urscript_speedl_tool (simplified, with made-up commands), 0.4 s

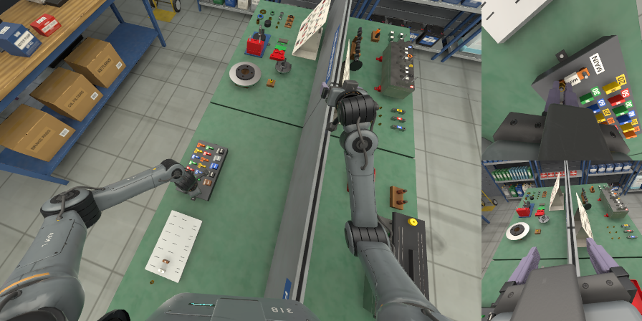R 343 463 450, 23 49 84, 97 -9 -22, 94. L -230 893 179, 0 100 0, -49 0 87, 12. Base. Camera 974, 0 93 36, 100 0 0

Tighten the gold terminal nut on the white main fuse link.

right: speedl(in_tool([0.000, 0.000, 0.000, 0.00, 0.00, 0.00]), a=5)
right: rq_move(0)
left: speedl(in_tool([0.000, 0.000, -0.002, 0.00, 0.00, 0.02]), a=5)
left: rq_move(195)
set_base([0.000, 0.000, 0.000])
